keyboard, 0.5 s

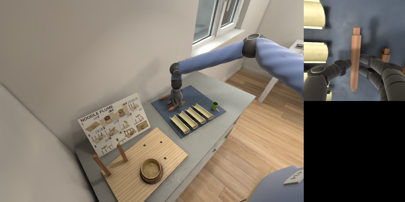R 158 842 810, 7 100 5, -50 0 87, 15, tips 0 -17 176, 15 19 178, -15 20 178. Base. Camera 1678, -5 69 72, 100 7 0

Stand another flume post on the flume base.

> a1 r4 x14
